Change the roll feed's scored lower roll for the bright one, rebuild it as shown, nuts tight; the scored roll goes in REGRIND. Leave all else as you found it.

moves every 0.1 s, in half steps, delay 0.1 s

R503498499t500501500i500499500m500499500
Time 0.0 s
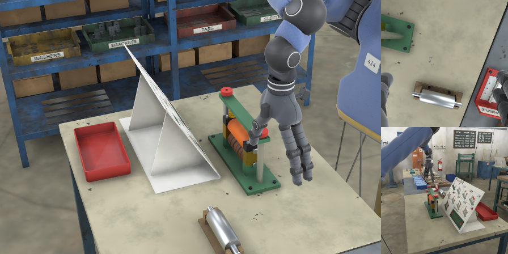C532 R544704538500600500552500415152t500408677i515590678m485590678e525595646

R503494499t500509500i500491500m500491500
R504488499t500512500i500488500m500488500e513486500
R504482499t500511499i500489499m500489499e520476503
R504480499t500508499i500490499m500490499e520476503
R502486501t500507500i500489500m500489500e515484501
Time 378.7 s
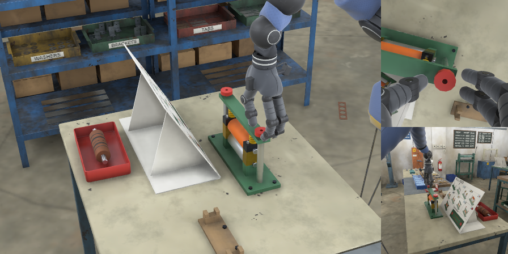C532 R538706578499600500550501413061t500457677i515541678m485541678e542587686

R527446490e521478499
R548450480e522476486
R568456470e522476476
R579460467e523478472
R577464466e523482472
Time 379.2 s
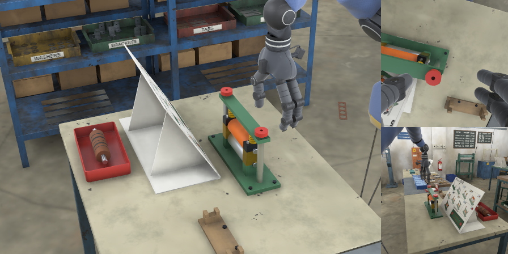C532 R552692572499600500550501413099t500439677i515560678m485560678e549580682

R568468470e518486475
R548478480e510492484
R530486486e504496491
R516492493
hold
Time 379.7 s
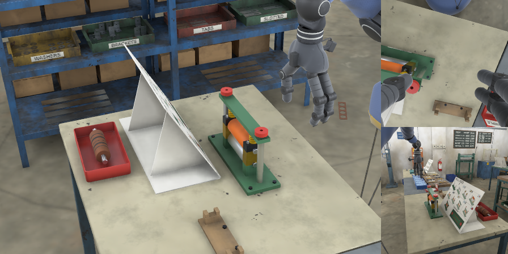C532 R563687568499600501550501413099t500439677i515560678m485560678e553577677

hold
hold
hold
hold
hold
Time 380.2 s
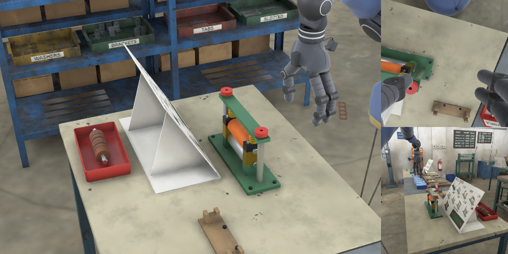C532 R563687568499600500550501413099t500439677i515560678m485560678e553577677

hold
hold
hold
hold
hold
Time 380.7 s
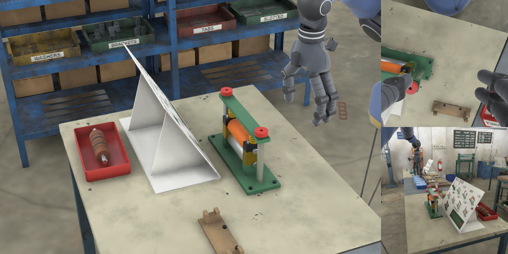C532 R563687568499600500550501413099t500439677i515560678m485560678e553577677

done
